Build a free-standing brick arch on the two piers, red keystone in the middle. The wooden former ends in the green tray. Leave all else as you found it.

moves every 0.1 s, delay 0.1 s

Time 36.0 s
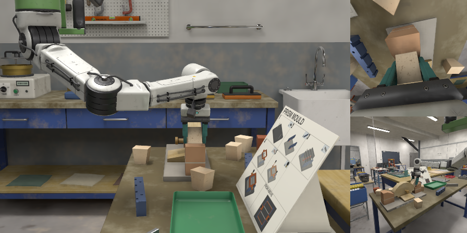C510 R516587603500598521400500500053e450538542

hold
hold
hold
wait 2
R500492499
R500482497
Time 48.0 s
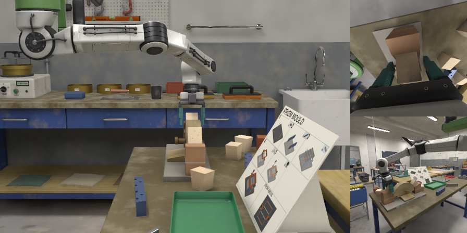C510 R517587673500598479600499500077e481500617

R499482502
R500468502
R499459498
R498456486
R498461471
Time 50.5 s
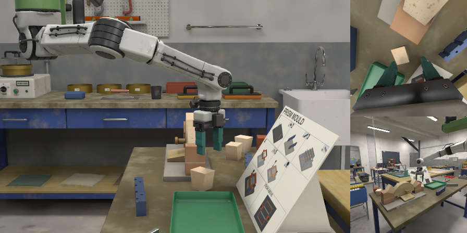C510 R526588572501600498575500566064e456500539

R503527475
R501519485500499500500
R500509494
R500503498
hold
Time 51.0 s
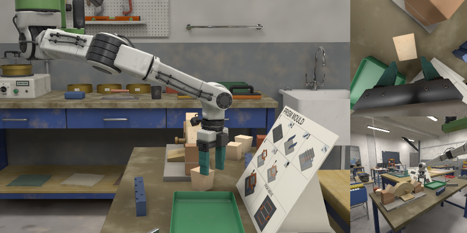C510 R528600561500600500570500572064e455510538

hold
hold
R497507503
R495515506
R492522509
R491523509500500500460
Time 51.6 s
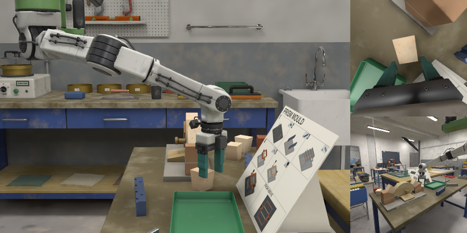C510 R527603562500600500570500572064e455512538

R491520508500500500460
R494514506500500500460
R497507503500500500460
R499502501500500500460
R499502501500500500490
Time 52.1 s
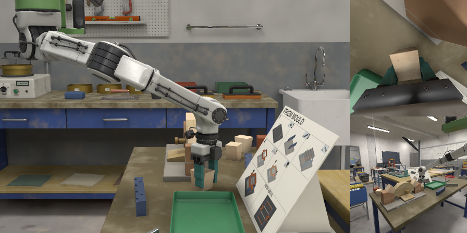C510 R524612565500600500570500572053e455516539

R499502501500500500490
R499502501500500500490
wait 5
R499494500
R500484501500500499500
R502466501497502497500
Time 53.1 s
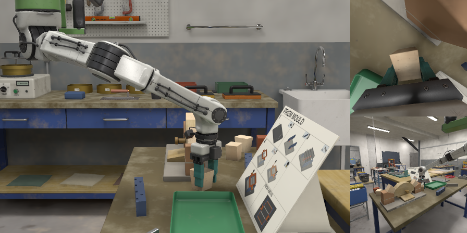C510 R523611565500600500570500572053e455515538

R503452502495505495500
R506445505492508492500
R508444509490509491500
R510446517489510491500
R511450523489511492500
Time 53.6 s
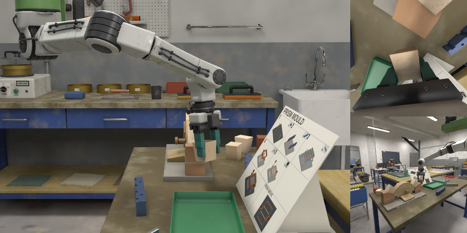C510 R526586568512598486578500563053e454496537

R512456532489511493500
R513462538490511494500
R511469544490510494500
R509474547491510495500
R506480551492510496500
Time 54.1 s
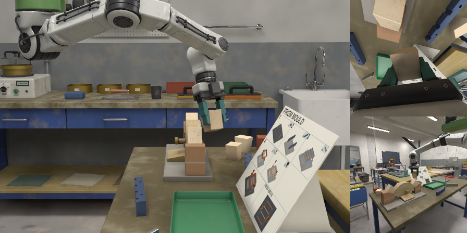C510 R532567584518592467587500548053e465479555

R503484552492511497500
R500488554493511497500
R497491555494510497500
R493494555495510498500
R490496554495510499500
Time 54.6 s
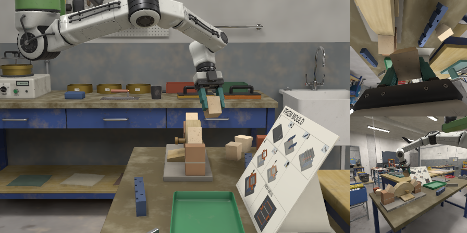C510 R533560612516586451595500531053e476477582

R487498553496510499500
R484501553497511499500
R480502553498511499500
R477505552498510500500
R476509547499509500500
